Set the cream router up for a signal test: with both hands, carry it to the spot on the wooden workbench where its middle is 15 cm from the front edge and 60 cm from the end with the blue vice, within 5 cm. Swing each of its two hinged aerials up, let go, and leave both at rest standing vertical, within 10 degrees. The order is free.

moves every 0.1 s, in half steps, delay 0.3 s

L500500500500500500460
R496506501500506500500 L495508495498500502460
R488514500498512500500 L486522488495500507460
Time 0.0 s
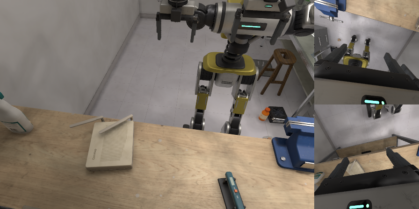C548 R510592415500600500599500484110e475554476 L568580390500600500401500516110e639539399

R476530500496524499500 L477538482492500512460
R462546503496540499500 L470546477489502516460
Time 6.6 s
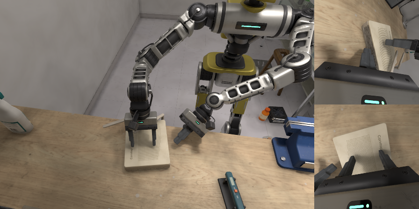C548 R478658343504594466400502494068e481625431 L510665349433558454426444537000e611602385

R443502508504496489500 L494504499
R448502505505496491500 L494504501e499514504
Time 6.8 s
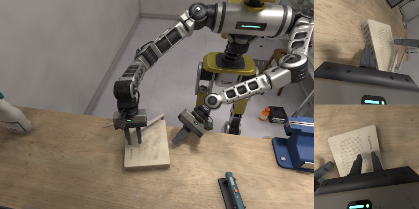C548 R469657344510595469401508492028e480622429 L508665349433558454426444537000e610604386

R464520504503496493500 L492506499e497516507
R487544504 L491506497e493518507
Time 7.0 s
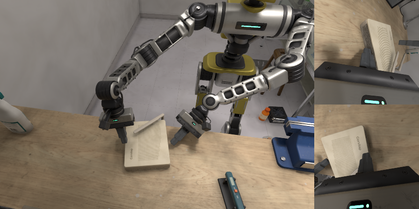C548 R461657345516595472401514490000e480617426 L507666348433558453426444536000e608604387

R500550502502500500500 L490506500e495512509
R510536500 L490506502
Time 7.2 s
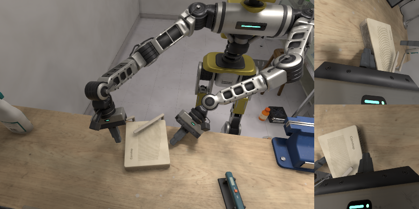C548 R455657346521594473402518489000e482611421 L506666349433558454426444536000e608606387

R524518500 L492504499
R537508504 L492504499
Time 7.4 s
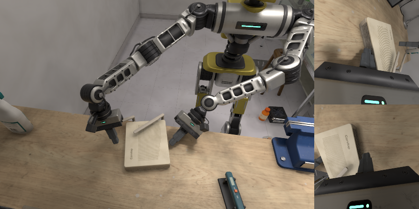C548 R453661346522594474403520488000e483610419 L505667348433558453426444536000e607608388

R535500504 L488502500
R527498501 L488498500
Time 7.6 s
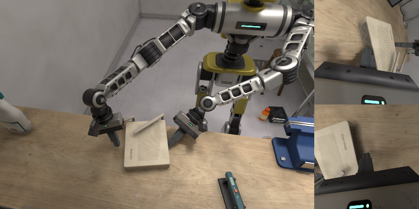C548 R455665346523594475403520488000e484611419 L504668348433558453426444536000e606608389

R526492496 L484492503
R523482494 L483480507
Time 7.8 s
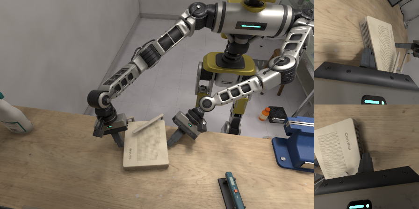C548 R458666347522594475403519488000e483616423 L503668348433558453426444536000e605609390

R529464491 L489460508
R538448487 L501444504
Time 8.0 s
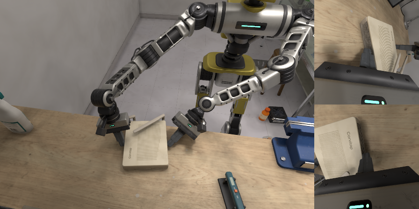C548 R459666347520595475402518489000e481618425 L504668347434559453425445535000e604609390

R538458487 L498452502
L490476504
